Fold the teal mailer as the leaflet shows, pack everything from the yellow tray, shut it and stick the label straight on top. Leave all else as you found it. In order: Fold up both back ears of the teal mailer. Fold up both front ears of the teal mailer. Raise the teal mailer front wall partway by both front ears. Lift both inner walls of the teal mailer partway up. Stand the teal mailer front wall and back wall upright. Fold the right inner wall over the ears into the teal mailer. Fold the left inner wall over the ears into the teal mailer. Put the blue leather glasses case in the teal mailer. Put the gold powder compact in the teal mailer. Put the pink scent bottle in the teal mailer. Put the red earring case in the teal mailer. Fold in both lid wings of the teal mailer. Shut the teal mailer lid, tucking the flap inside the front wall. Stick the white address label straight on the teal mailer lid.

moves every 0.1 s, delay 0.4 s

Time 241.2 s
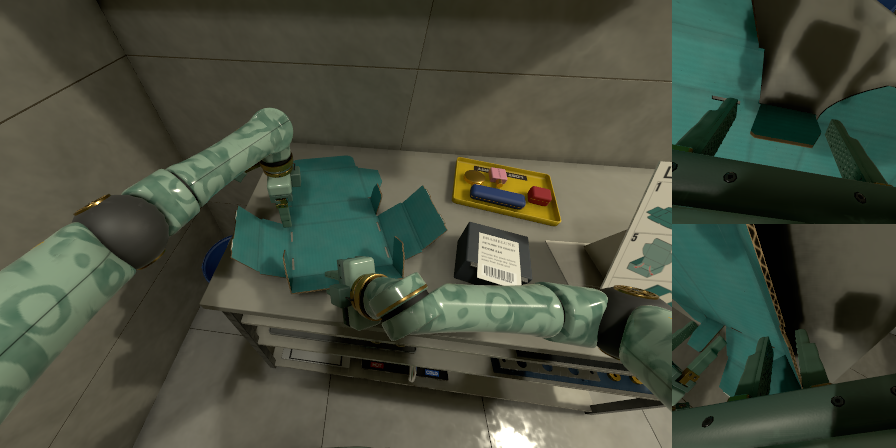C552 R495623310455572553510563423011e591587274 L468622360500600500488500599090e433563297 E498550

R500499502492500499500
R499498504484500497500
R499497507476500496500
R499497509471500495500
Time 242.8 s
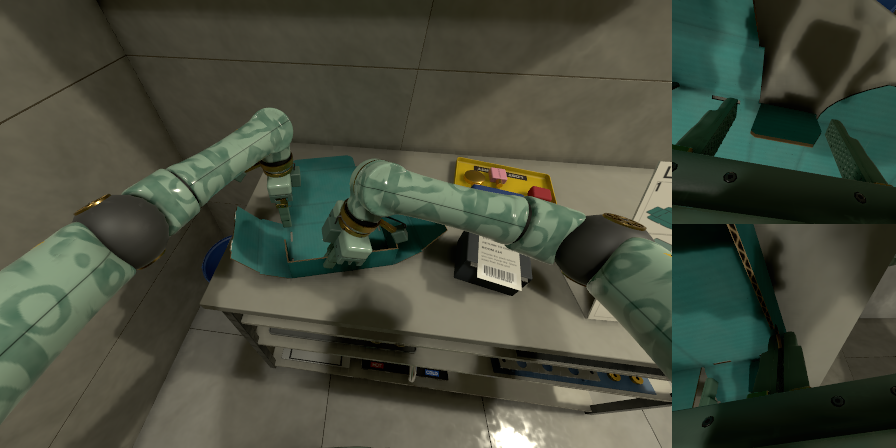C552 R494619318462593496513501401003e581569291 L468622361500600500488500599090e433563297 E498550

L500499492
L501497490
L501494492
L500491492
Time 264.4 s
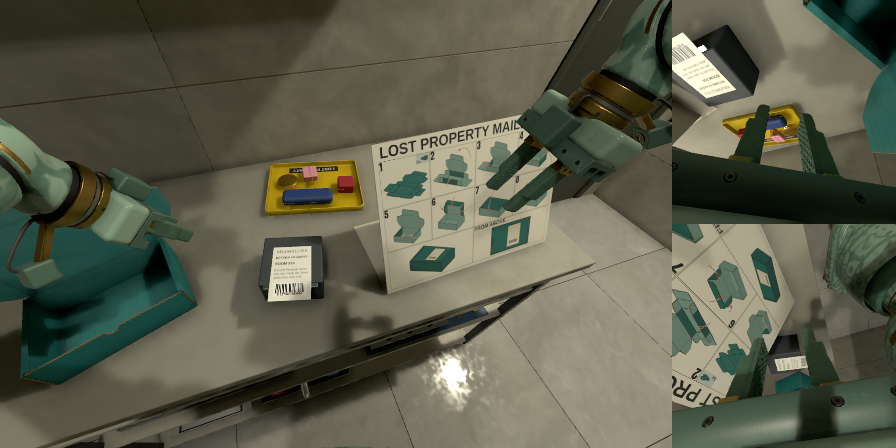C552 R558569314463593495514500401035e618537266 L436582314524589540416497555030e361556248 E498550

B508471466
B505482478
B503492490
hold
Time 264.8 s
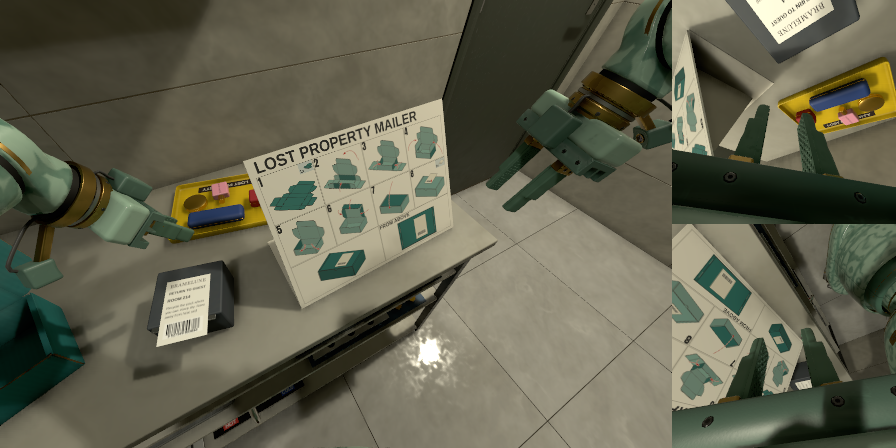C552 R558569314463593495514500401035e620537265 L436582314523589540416497555030e362556250 E498550

hold
hold
hold
hold
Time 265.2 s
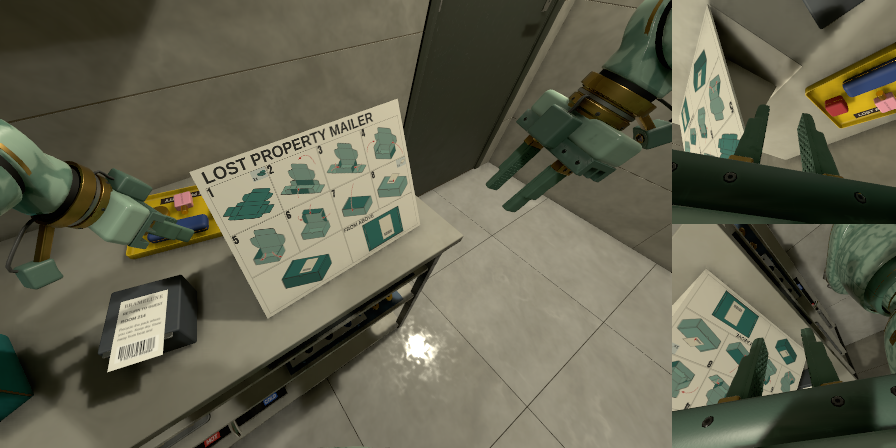C552 R558569314463593495514500401035e623537264 L436582314523589540416497555030e365556253 E498550

hold
E507500
E529500
E561500
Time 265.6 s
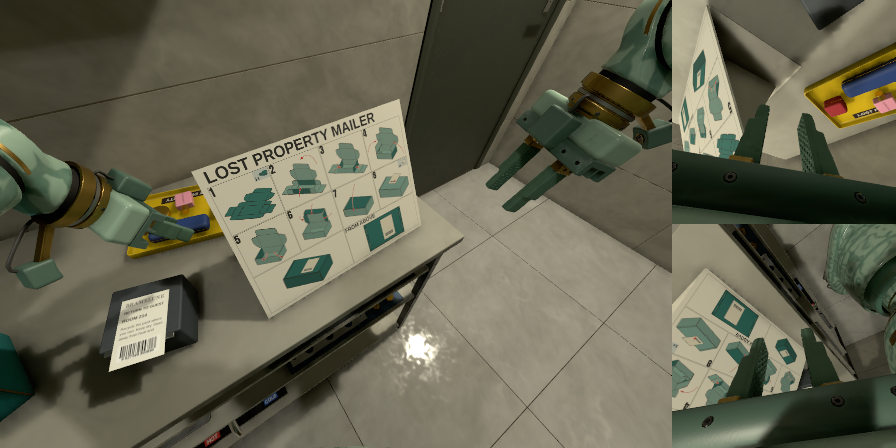C552 R558569314463593495514500401035e623537264 L436582314523589540416497555030e365556253 E498550

E595500
E619500
E627500
E618500
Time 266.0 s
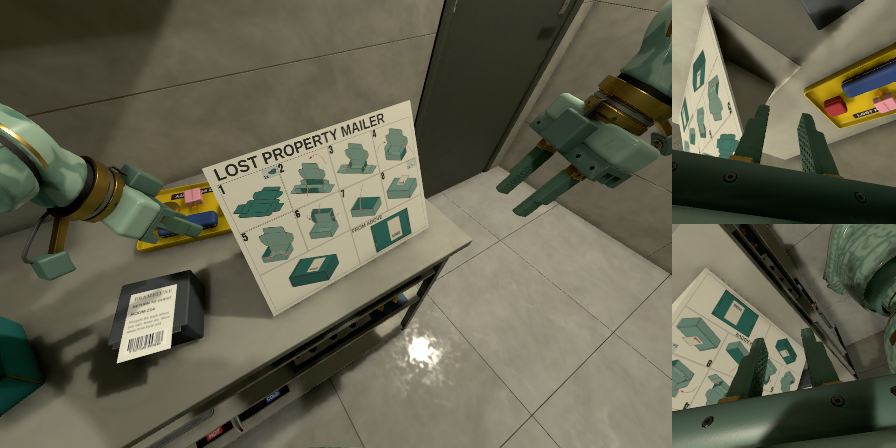C552 R563569310463593497507500400035e625537256 L441582317526589539420497560030e367556261 E502550

E594500
E558500
hold
hold
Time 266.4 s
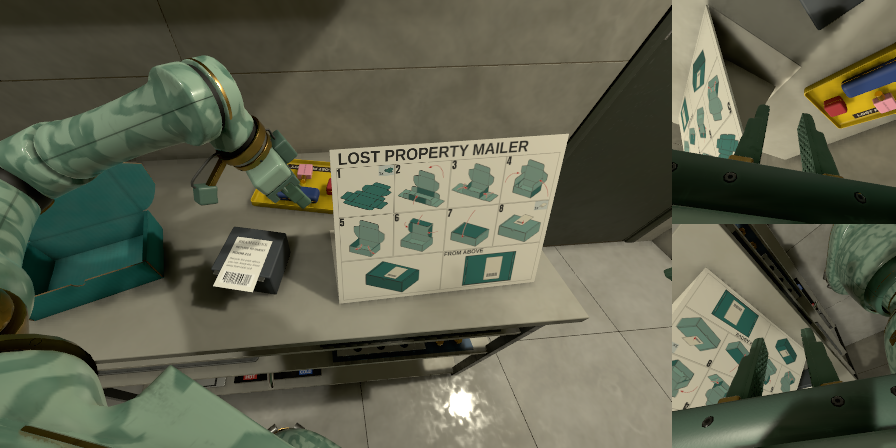C552 R594569269466593515460500408035e623537191 L490582332541589522458497591030e398556318 E530550

hold
hold
hold
hold
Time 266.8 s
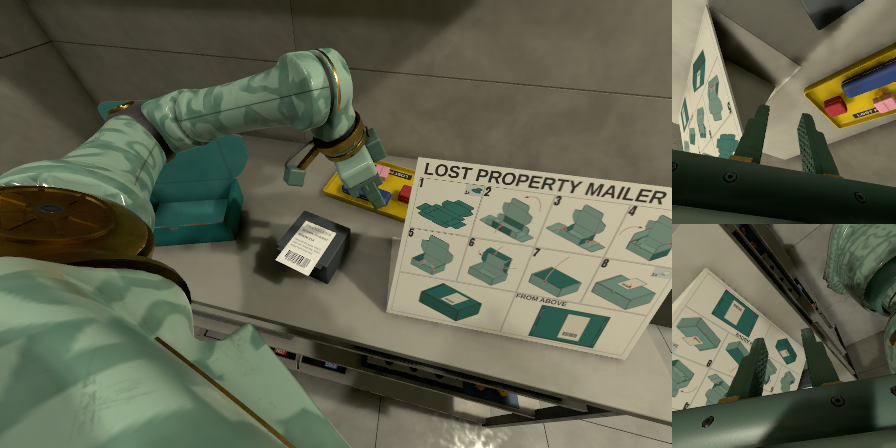C552 R601569242471593523438500422035e610537160 L517582330545589511482497598030e425556340 E545550

L499510520499505501527
L498520541498510503500
L497524551498514504500
L496523551498516504500
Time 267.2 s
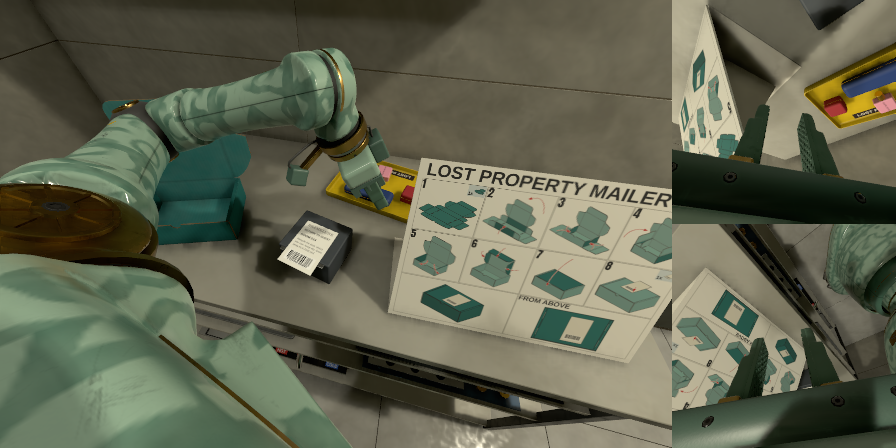C552 R601569241471593523437500422035e609537159 L517582330545589510483497598030e425556340 E545550

L496523550498518503500
L495522551499519503500
L495523551501520503500
L495524550502521503500
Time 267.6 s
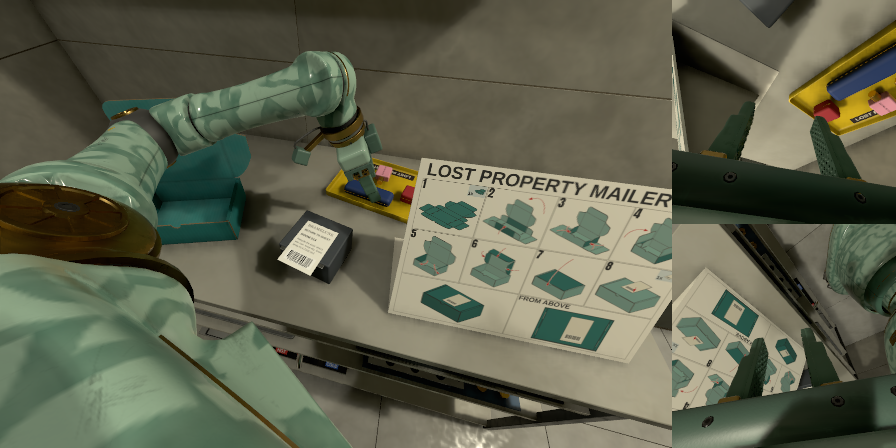C552 R601569241471593523437500422035e610537159 L517590347542591501499500600057e424558339 E545550

L497528545503521503500
L500529536503519503500
L500519520503511502500
L500506506502504501500
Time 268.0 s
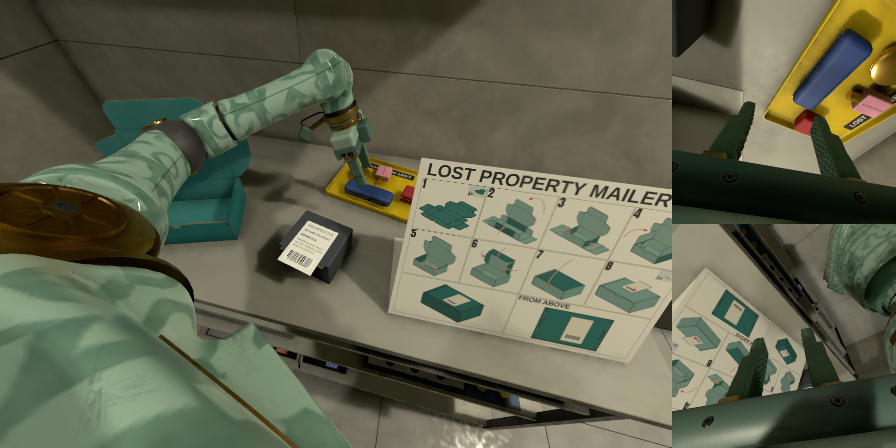C552 R601569241471593523437500422035e609537159 L516600369536592488528502596057e432563340 E545550

L499500501
hold
hold
L505514499
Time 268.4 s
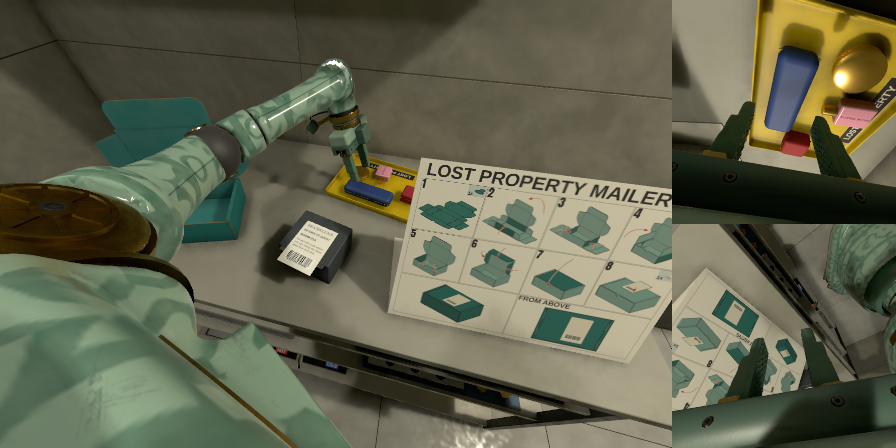C552 R601569241471593523437500422035e609537159 L515610381530594483548501588057e446566341 E545550

L509527498
L511531497
L509526497
L506521496
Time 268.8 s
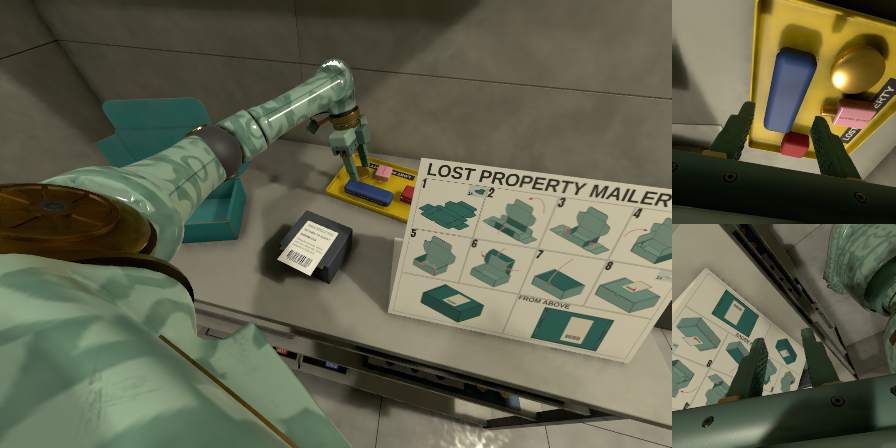C552 R601569241471593523437500422035e609537159 L516610381530594484548500588057e446566341 E545550

L505516497
L503508498
hold
hold
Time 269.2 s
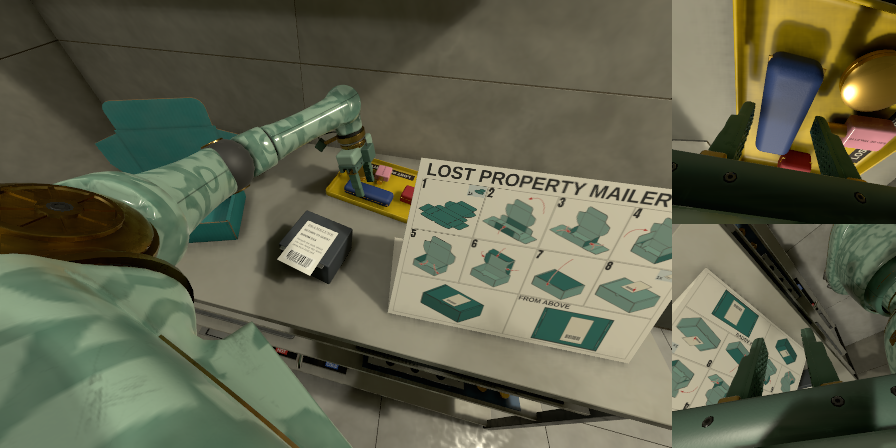C552 R601569241471593523437500422035e609537159 L520623380530594483548500588057e451571339 E545550

hold
L499500500500499500484
hold
hold
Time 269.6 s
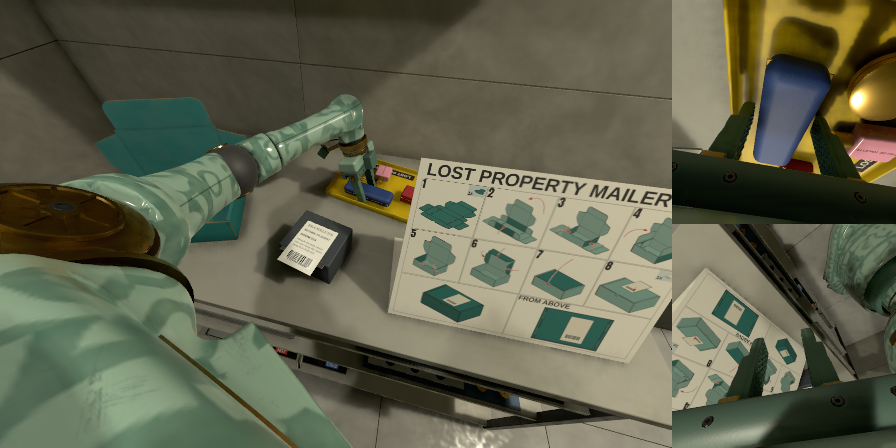C552 R601569241471593523437500422035e609537159 L521626379530594484548500588057e452573338 E545550

hold
hold
L500499499500500500494
L500495499
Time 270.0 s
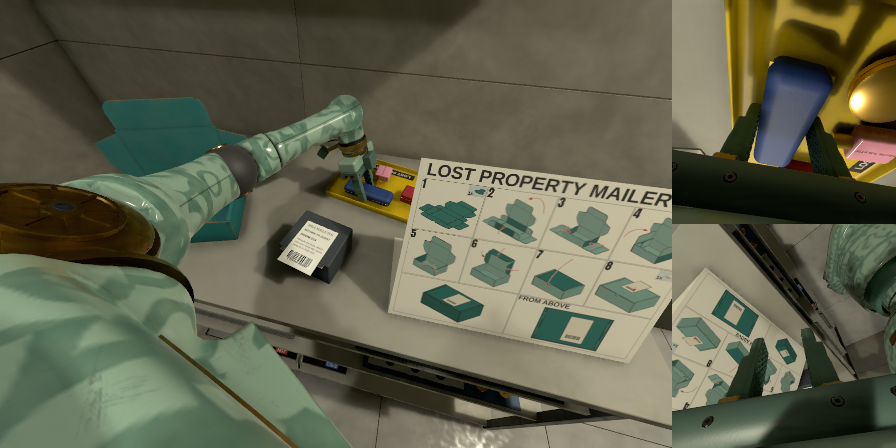C552 R601569241471593523437500422035e609537159 L521626379530594484547500588046e452573338 E545550

L500488500
L500478500
L500467500
L500460500
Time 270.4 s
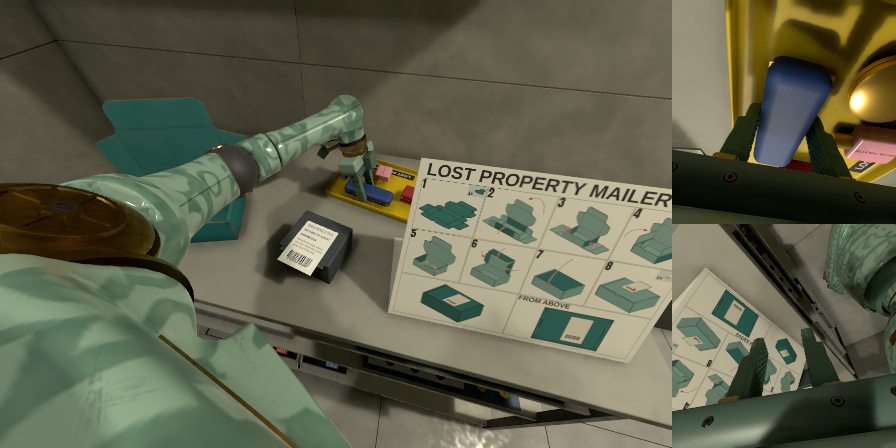C552 R601569241471593523437500422035e609537159 L521626379530594484547500588046e452573338 E545550

L499458500
L499468499
L500484499
hold
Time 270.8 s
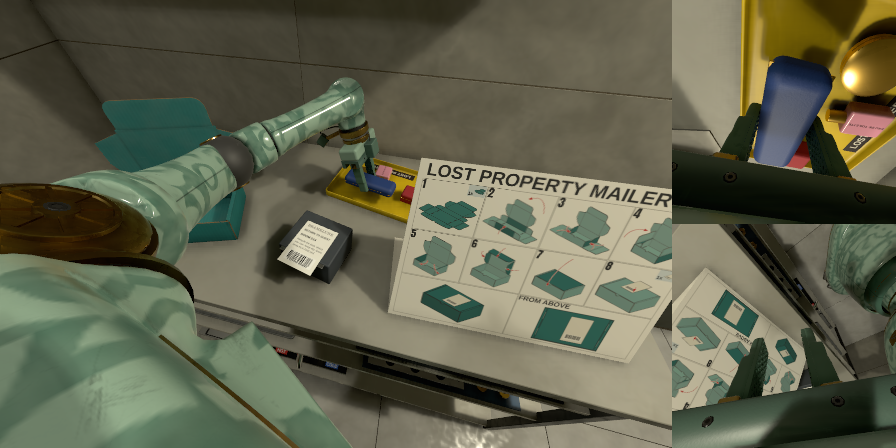C552 R601569241471593523437500422035e609537159 L521615379530594484547500588046e451570340 E545550

L500500500
hold
L487498495500498500500
L466495486500495501500
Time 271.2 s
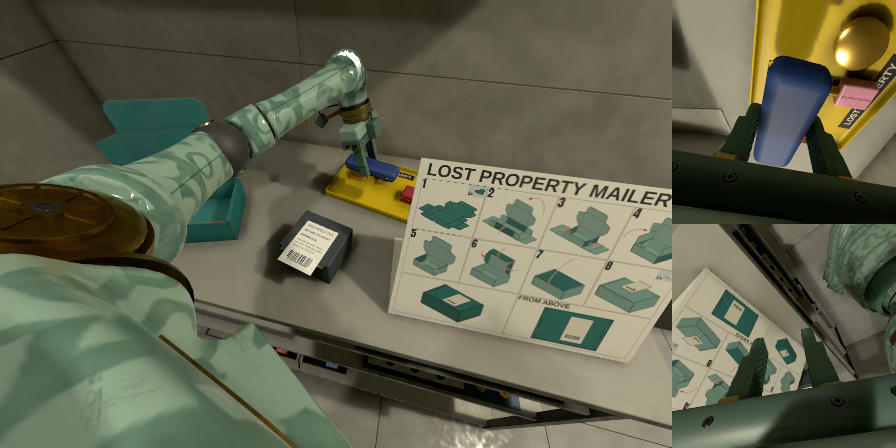C552 R601569241471593523437500422035e609537159 L521605379530594484547500588046e450565342 E545550

L450492478500492502500
L445491474499489504500
L445491474498488505500
L445490474498487505500
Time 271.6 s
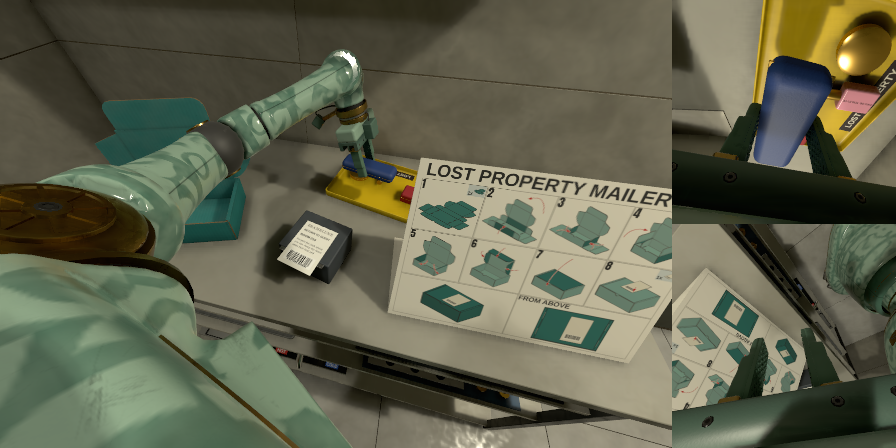C552 R601569241471593523437500422035e609537159 L517604378530594485545500589046e447565342 E545550

L444491476499487505500
L443492478499488505500
L443493480499488505500
L442494482500489504500
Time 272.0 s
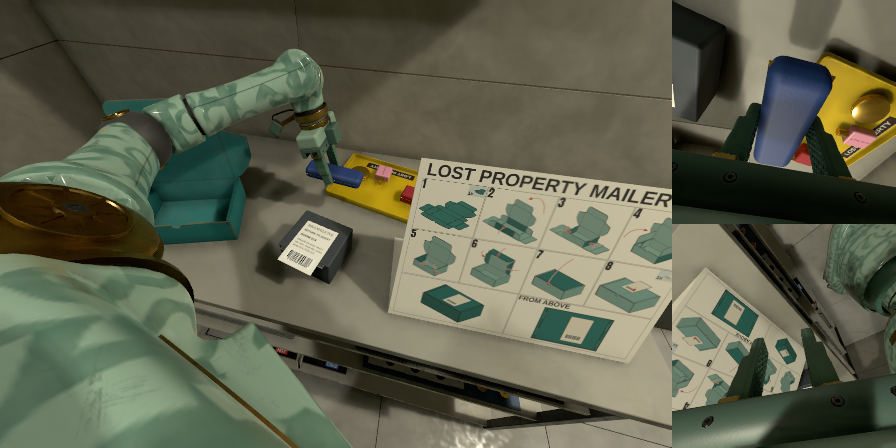C552 R601569241471593523437500422035e609537159 L494601368527596489530502595046e421558338 E545550

L441495484500490503500
L440497487500491502500e481452461
L440499489501493500500e482467460
L441500491501494499500
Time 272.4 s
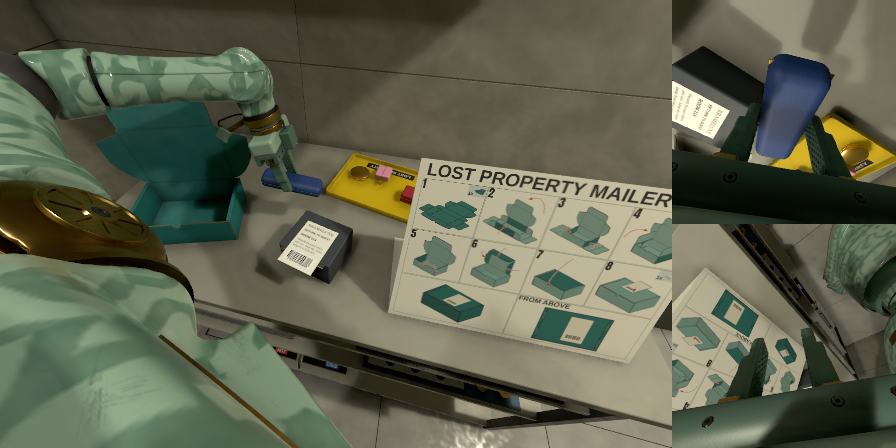C552 R601569241471593523437500422035e610537159 L470598360522597494511504599046e400535327 E545550

L442501492501495498500
L443503493501497497500
L443505495502498496500
L443507495502499495500
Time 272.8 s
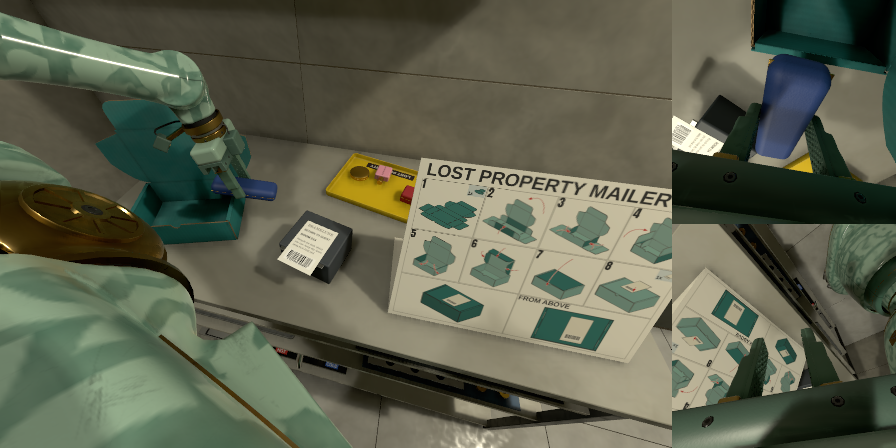C552 R601569241471593523437500422035e610537159 L445598355522598498499503600046e390513311 E545550

L447510495501499494500
L452514496501498495500
L465512497501498497500
L484506498
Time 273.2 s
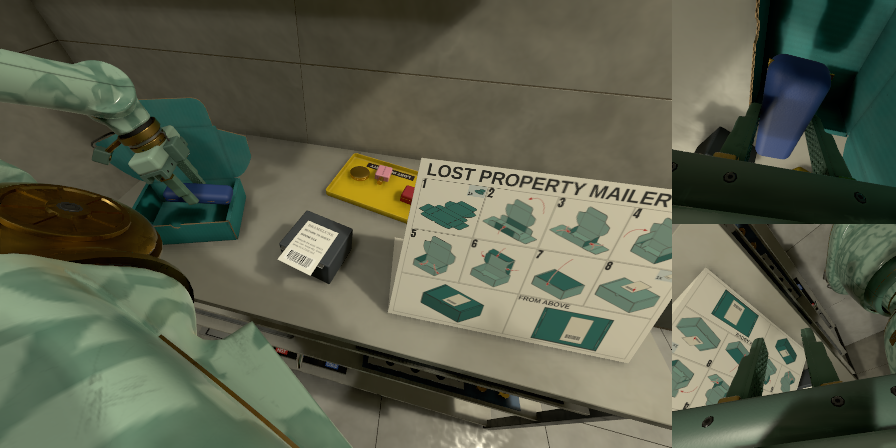C552 R601569241471593524437500422035e610537159 L420600353527596501495501600046e384509296 E545550

L497501499500500500500
hold
hold
hold
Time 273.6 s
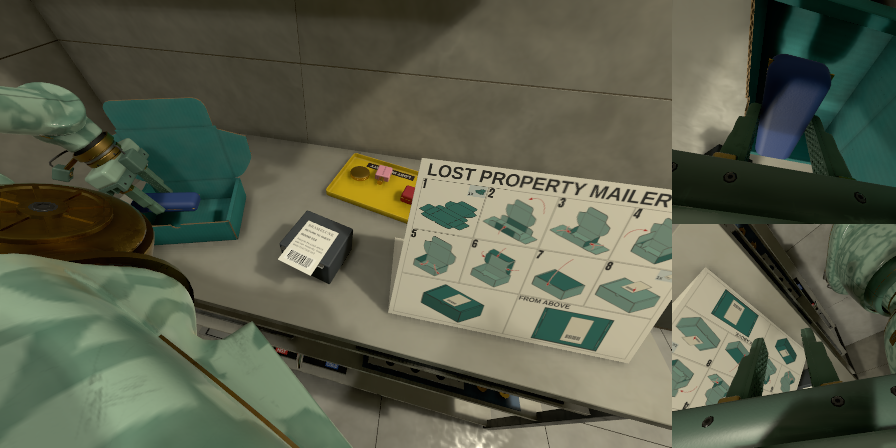C552 R601569241471593523437500422035e610537159 L402605352534594503492500600046e379516289 E545550

L500499500
hold
L500499501
hold
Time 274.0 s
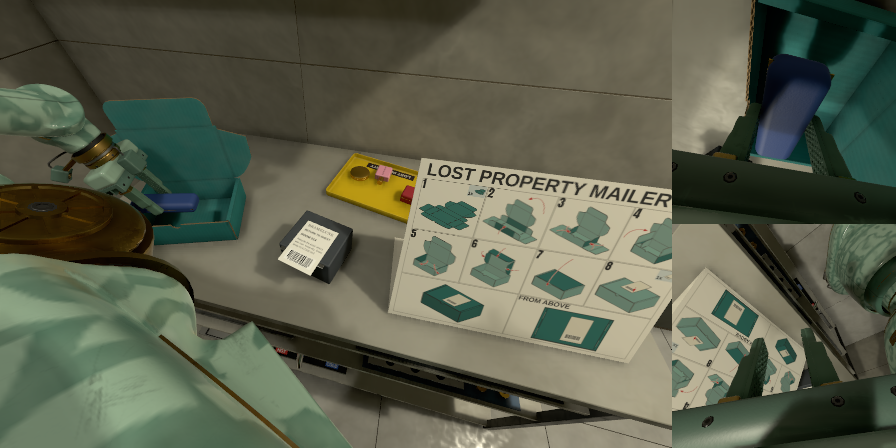C552 R601569241471593523437500422035e610537159 L402605352534594503492500600046e379516289 E545550

L500499500
L500499499
L500501499
L498515502
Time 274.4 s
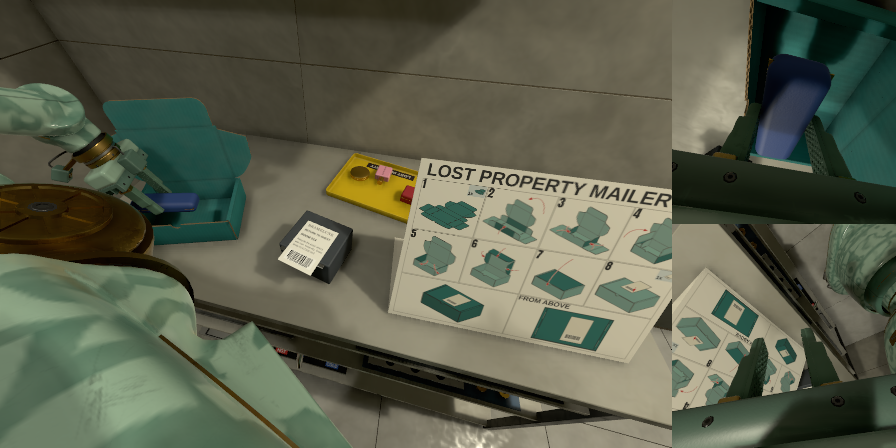C552 R601569241471593523437500422035e610537159 L402605352534594503492500600046e379516289 E545550

L497529504
L498534503
L499530501
L499524499
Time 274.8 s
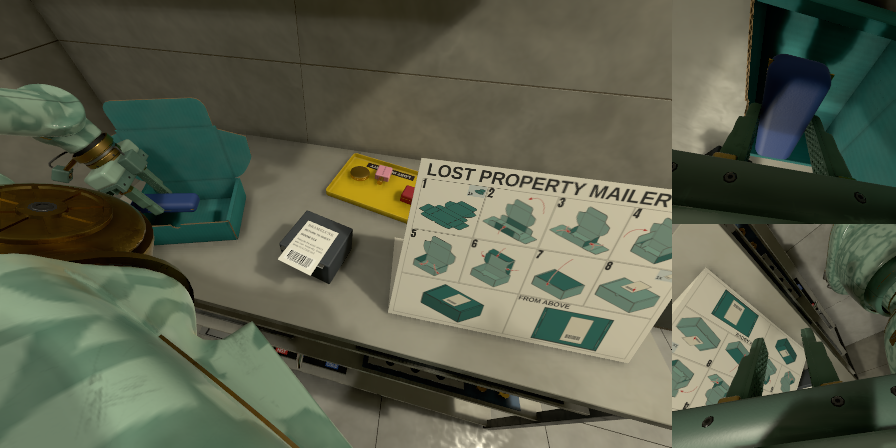C552 R601569241471593523437500422035e610537159 L402606352534594503492500600046e379516289 E545550

L499520499
L500515500
L500511499
L499507499
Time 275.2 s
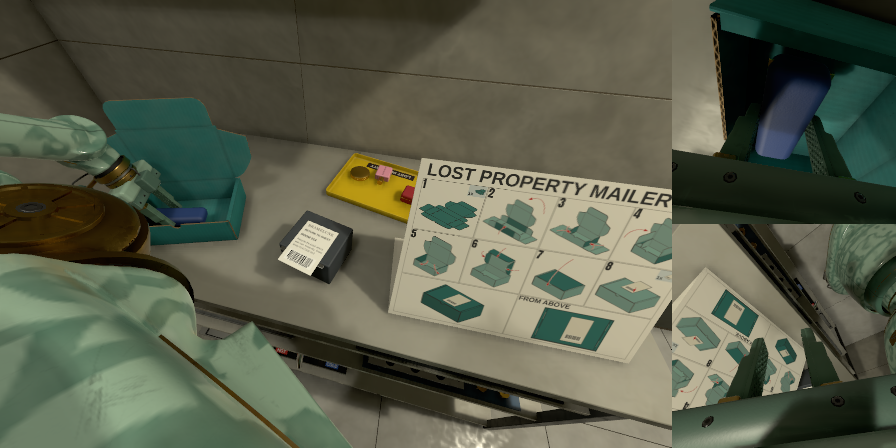C552 R601569241471593523437500422035e610537159 L402620353534594502492500600046e378523294 E545550

L500504499500501501510
L500504499500501501505
L500500500
L500489500
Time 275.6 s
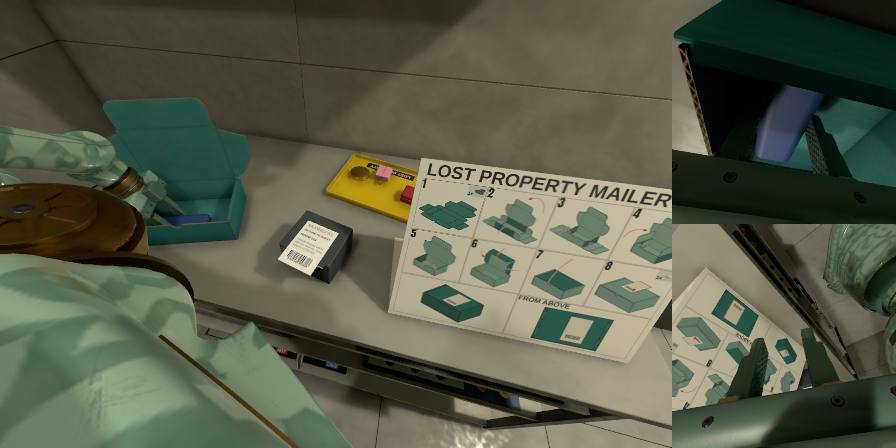C551 R601569242471593524437500422035e610537159 L402625354535594503492500600046e379527297 E545550

L500480500
L500472500
L499466500
L500463499
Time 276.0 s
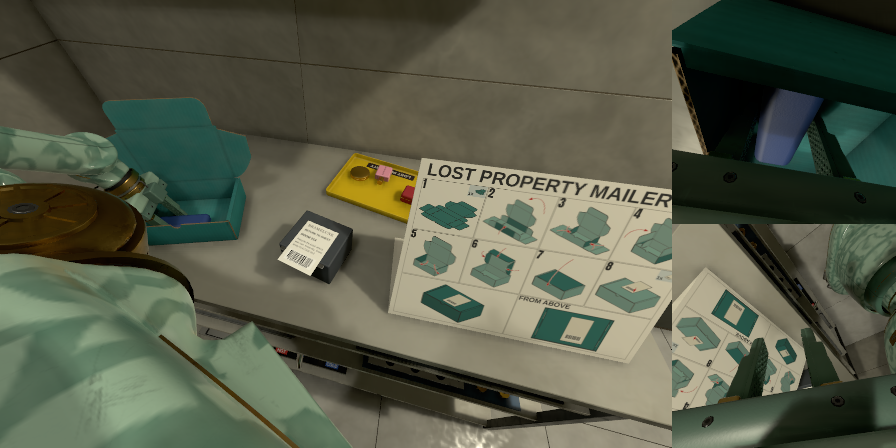C552 R601569241471593523437500422035e610537159 L402626353534594503493500600051e379527297 E545550

L500464500
L500477500
L500492500
hold
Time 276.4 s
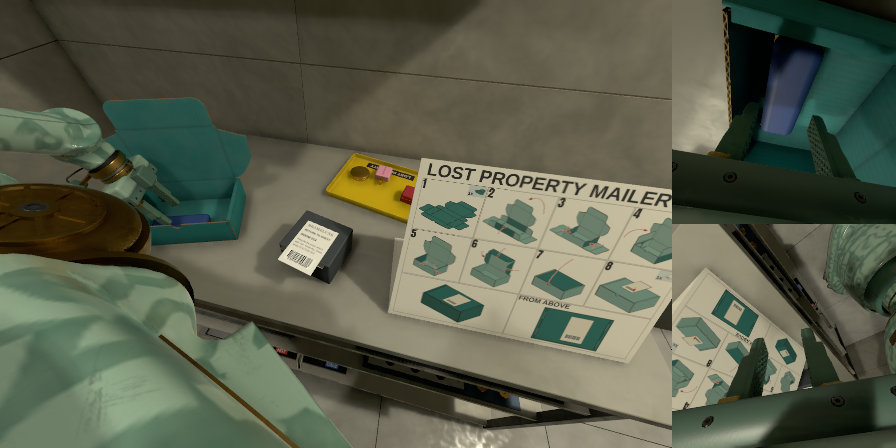C552 R601569241471593523437500422035e610537159 L402613353534594503493499600051e378521293 E545550

hold
hold
hold
L524500504499498500500
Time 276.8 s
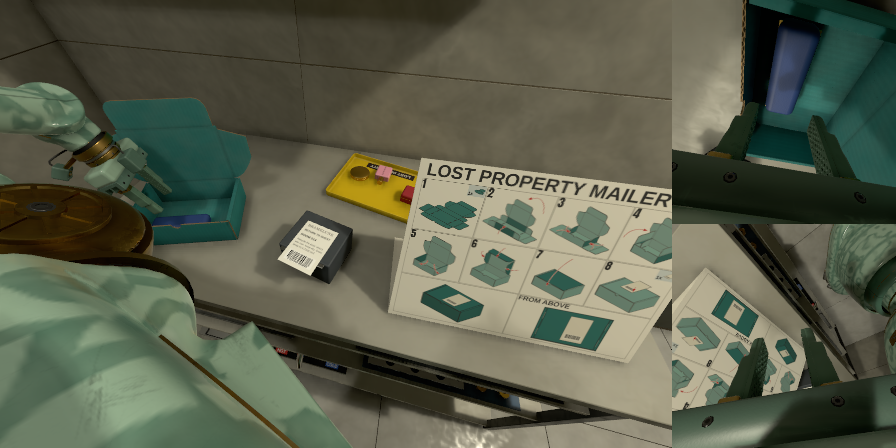C552 R601569241471593523437500422035e610537159 L402605353534594503493499600051e379517289 E545550

L549500509499497499513
L560500509499497499500
L560499506499496499500
L560498505499495498500
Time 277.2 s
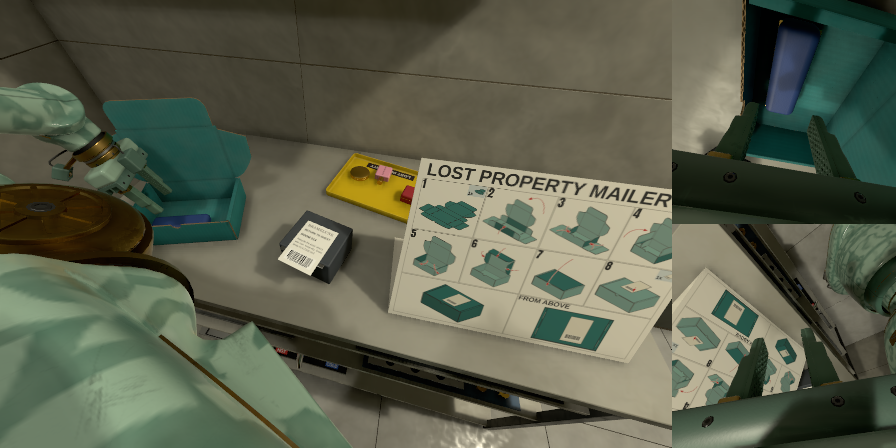C552 R601569241471593523437500422035e610537159 L403605354534594503492500600051e379517289 E545550

L559497506499495498500
L559497508498494498500
L559497510498493498500
L557498513499492498500e515518531
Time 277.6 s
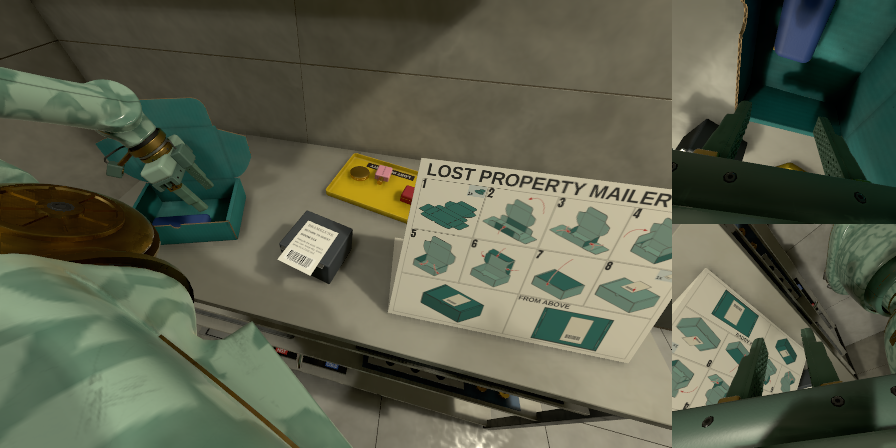C552 R601569241471593523437500422035e610537159 L428605356535594503487502599064e383515298 E545550

L557498515499491498500e516528532
L556498519498489499500
L555498522498488499500
L554498524499487500500
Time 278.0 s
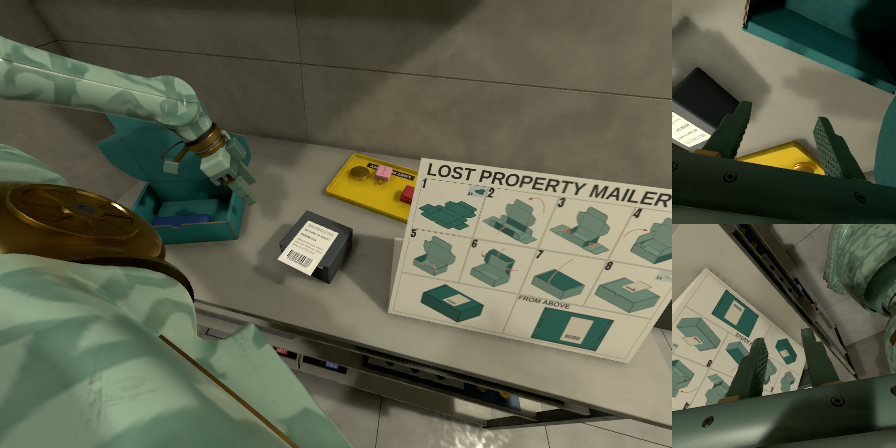C552 R601569241471593523437500422035e609537159 L454604360537593504478505597064e389516311 E545550

L554499527500486500500
L553500529501485501500e545554528
L551500529501484501500
L552500530501482502500
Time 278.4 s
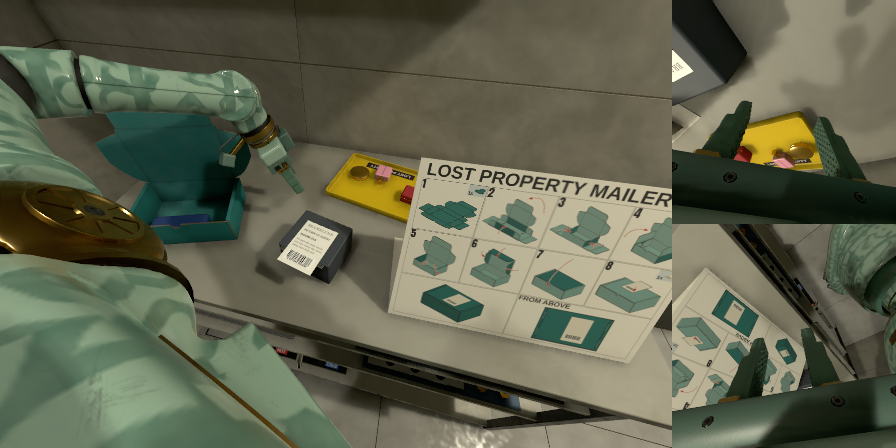C552 R601568241471593523437500422035e609537159 L478603368537593507463508593064e397531325 E545550

L551502530501480503500
L551504530502478503500
L549506529503475504500
L545511526503472504500
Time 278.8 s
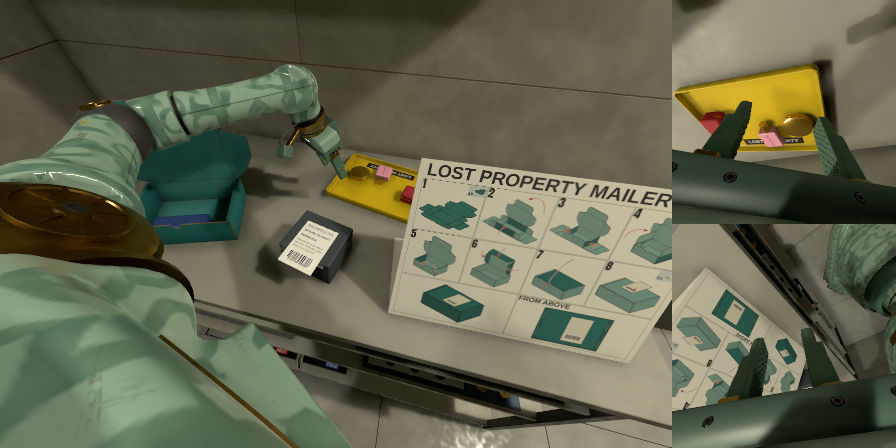C552 R601569241471593523437500422035e610537159 L501603379533593514443508582064e416554336 E545550

L539515521503472503500
L523510512503482502500
L507503504
hold
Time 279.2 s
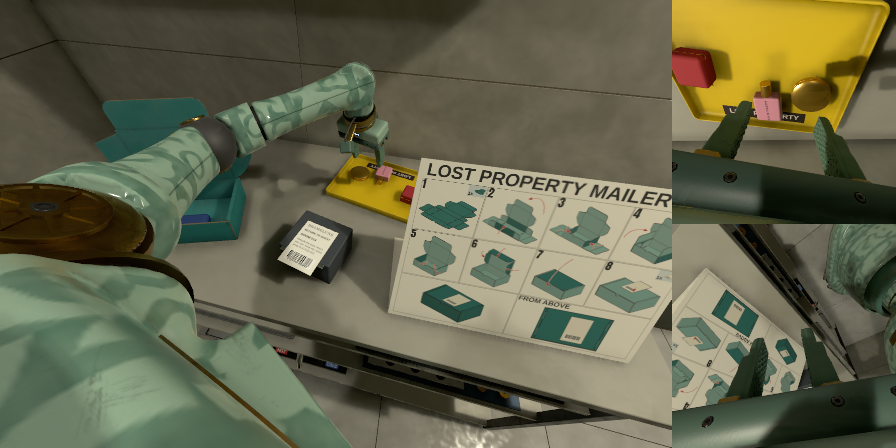C552 R601569241471593523437500422035e610537159 L523606391521594525418503557064e445563342 E545550

hold
hold
hold
L491502502500512500510
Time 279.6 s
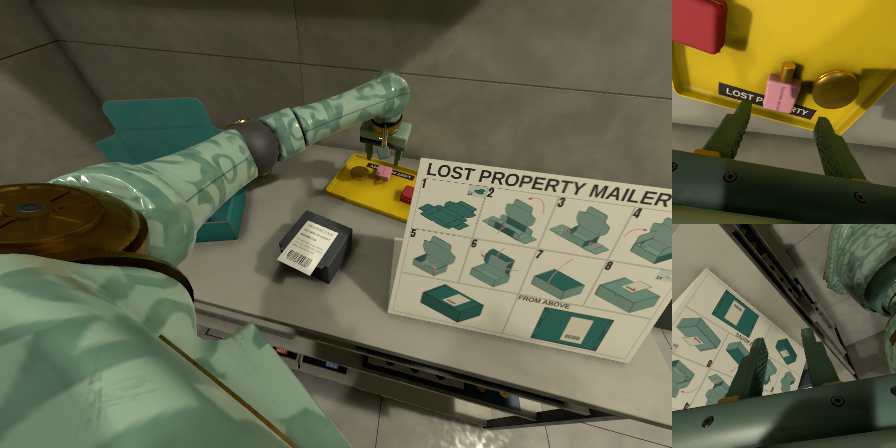C552 R601569241471593523437500422035e609537159 L532610395513594531408500539064e463564341 E545550

L484506504500524500500
L481507505500529500500
L481507504500530499500
L481507504500529499500
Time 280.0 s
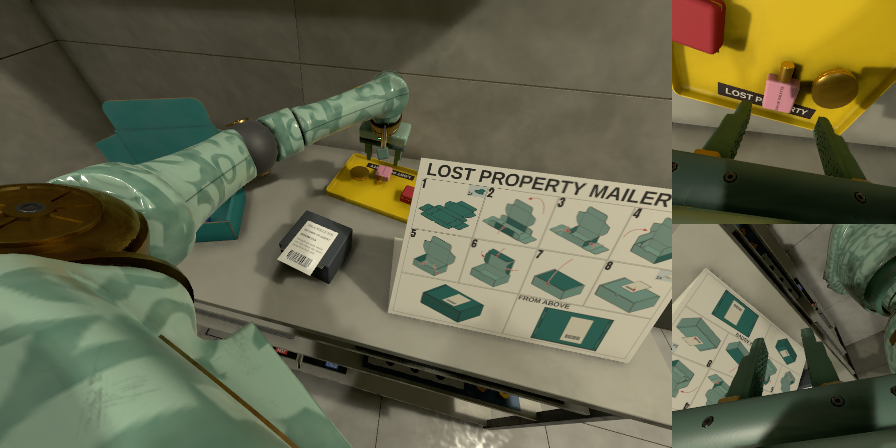C552 R601569241471593523437500422035e609537159 L531610396514594531409500541064e462564341 E545550

L480507504500530500500
L480507504500530500500
L482509503500528500500
L490515503500520500500
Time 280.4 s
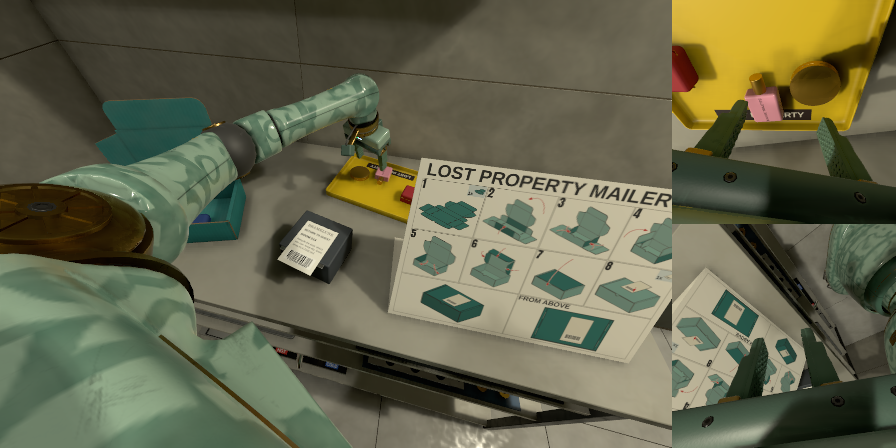C552 R601569241471593524437500422035e609537159 L523613398526594523434500575074e453565342 E545550

L498522503500513500500
L503523502
L505518501
L503509501
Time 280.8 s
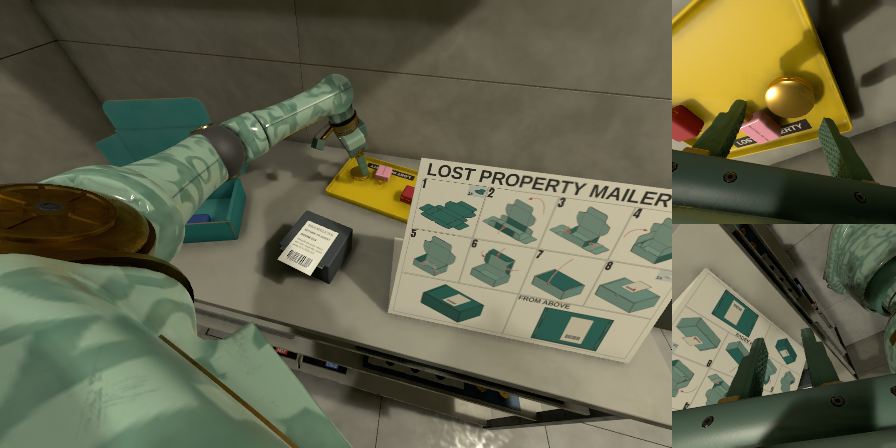C552 R601569241471593523437500422035e610537159 L516617400533594510470500595074e448566341 E545550

L501502500501500500480
hold
hold
hold
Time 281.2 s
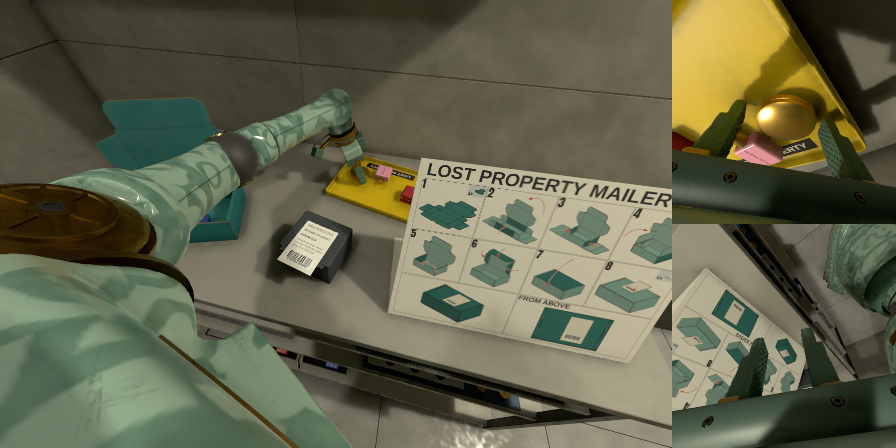C552 R601569241471593523437500422035e609537159 L517626401534594507477501597074e453569340 E545550

L500499500
L500499500500500500495
L500498500
L500492500
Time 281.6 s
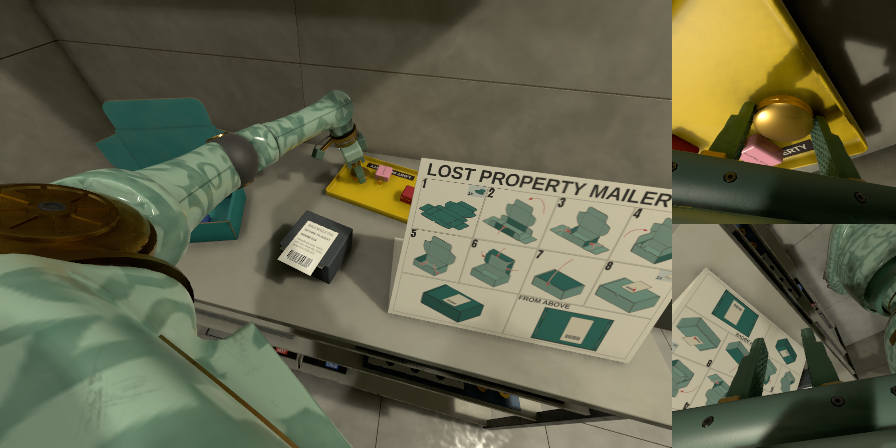C552 R601569241471593523437500422035e609537159 L517626401534594508477500597057e453569340 E545550

L500483500
L499472499
L499463499
L500459500
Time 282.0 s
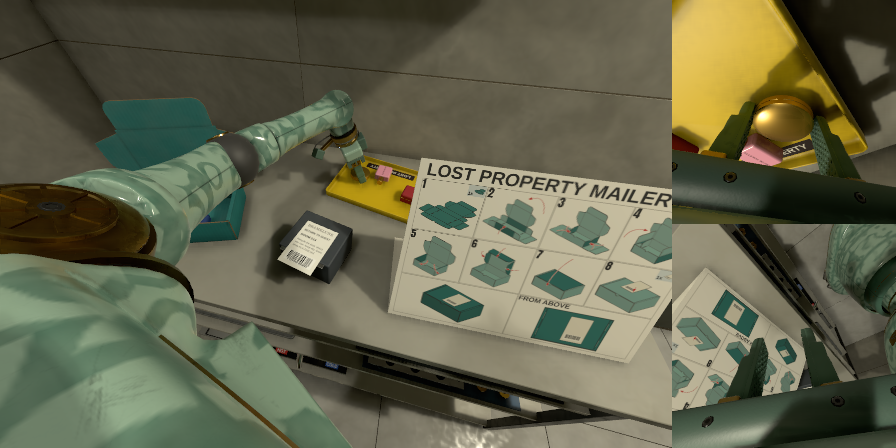C552 R601569241471593523437500422035e609537159 L517626401533594508477500597057e453569340 E545550

L500462500
L500476500
L499491500
hold
